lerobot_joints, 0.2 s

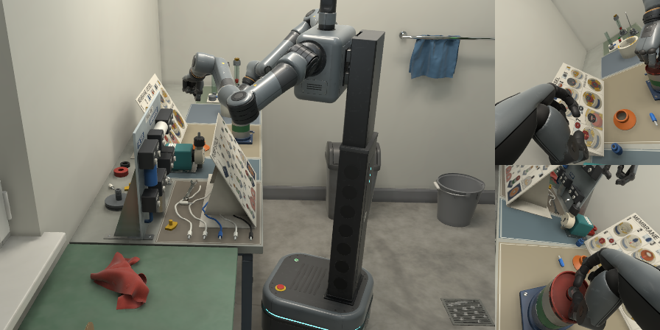R joints 65 83 -97 124 82 -18 -12, 468 -177 129, 1 3 -100, 44 90 3, 1, tips 18 33 107, 25 56 110, 6 45 63, -14 43 56. L joints 26 64 -30 129 57 -57 19, 540 137 284, 12 -10 -99, -75 65 -15, 11, tips 17 -27 108, 26 -66 110, 6 -43 75, -13 -40 66. Torso joints 755. Base. Camera -446 2035 949, 34 -85 -41, -93 -37 1
{"right_j1.pos": 65.1, "right_j2.pos": 82.6, "right_j3.pos": -97.0, "right_j4.pos": 124.3, "right_j5.pos": 82.1, "right_j6.pos": -18.3, "right_j7.pos": -12.1, "right_grip.pos": 1, "right_thumb_x.pos": 17.6, "right_thumb_y.pos": 33.2, "right_thumb_z.pos": 107.0, "right_index_x.pos": 24.8, "right_index_y.pos": 56.5, "right_index_z.pos": 109.5, "right_middle_x.pos": 5.6, "right_middle_y.pos": 45.0, "right_middle_z.pos": 63.4, "right_ring_x.pos": -13.6, "right_ring_y.pos": 42.8, "right_ring_z.pos": 56.2, "left_j1.pos": 26.0, "left_j2.pos": 64.2, "left_j3.pos": -30.5, "left_j4.pos": 129.2, "left_j5.pos": 56.8, "left_j6.pos": -57.0, "left_j7.pos": 18.8, "left_grip.pos": 12, "left_thumb_x.pos": 17.3, "left_thumb_y.pos": -26.9, "left_thumb_z.pos": 107.8, "left_index_x.pos": 25.7, "left_index_y.pos": -66.1, "left_index_z.pos": 109.6, "left_middle_x.pos": 5.6, "left_middle_y.pos": -43.5, "left_middle_z.pos": 74.7, "left_ring_x.pos": -13.1, "left_ring_y.pos": -40.4, "left_ring_z.pos": 66.3, "t1.pos": 754.9, "forward.pos": 0.0, "left.pos": 0.0, "turn_left.pos": 0.0}

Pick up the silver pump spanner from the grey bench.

{"right_j1.pos": 52.1, "right_j2.pos": 84.0, "right_j3.pos": -88.2, "right_j4.pos": 126.7, "right_j5.pos": 52.1, "right_j6.pos": -19.8, "right_j7.pos": 19.4, "right_grip.pos": 0, "right_thumb_x.pos": 17.5, "right_thumb_y.pos": 37.7, "right_thumb_z.pos": 105.5, "right_index_x.pos": 24.8, "right_index_y.pos": 49.7, "right_index_z.pos": 105.8, "right_middle_x.pos": 5.6, "right_middle_y.pos": 45.1, "right_middle_z.pos": 63.3, "right_ring_x.pos": -13.5, "right_ring_y.pos": 42.8, "right_ring_z.pos": 56.1, "left_j1.pos": 26.1, "left_j2.pos": 64.2, "left_j3.pos": -30.5, "left_j4.pos": 129.3, "left_j5.pos": 56.8, "left_j6.pos": -57.0, "left_j7.pos": 18.9, "left_grip.pos": 12, "left_thumb_x.pos": 17.4, "left_thumb_y.pos": -27.0, "left_thumb_z.pos": 107.8, "left_index_x.pos": 26.1, "left_index_y.pos": -66.2, "left_index_z.pos": 109.5, "left_middle_x.pos": 5.6, "left_middle_y.pos": -43.5, "left_middle_z.pos": 74.9, "left_ring_x.pos": -13.3, "left_ring_y.pos": -40.2, "left_ring_z.pos": 65.6, "t1.pos": 754.6, "forward.pos": 0.0, "left.pos": 0.0, "turn_left.pos": 0.0}
